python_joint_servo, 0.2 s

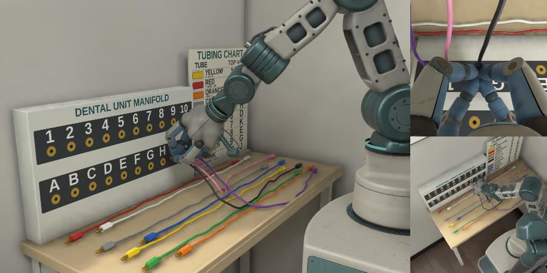R joints 75 -108 16 124 23 1 -20, 568 -15 939, 70 -1 -71, 51 70 50, 5, tips 0 -15 155, 14 0 155, 0 9 153, -8 0 153. Torso joints 561. Camera -70 745 1212, 58 -79 -23, -81 -59 -1
arm.servo_j([1.306, -1.881, 0.279, 2.160, 0.400, 0.011, -0.354])
arm.gripper.move(0.005)
arm.move_thumb(0.000, -0.015, 0.155)
arm.move_index(0.014, 0.000, 0.155)
arm.move_middle(0.000, 0.009, 0.153)
arm.move_ring(-0.008, 0.000, 0.153)
torso.move(0.561)

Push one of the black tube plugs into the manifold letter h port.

arm.servo_j([1.297, -1.825, 0.337, 2.135, 0.372, -0.034, -0.380])
arm.gripper.move(0.000)
arm.move_thumb(0.000, 0.004, 0.143)
arm.move_index(-0.016, 0.000, 0.134)
arm.move_middle(0.000, -0.014, 0.135)
arm.move_ring(0.015, 0.000, 0.135)
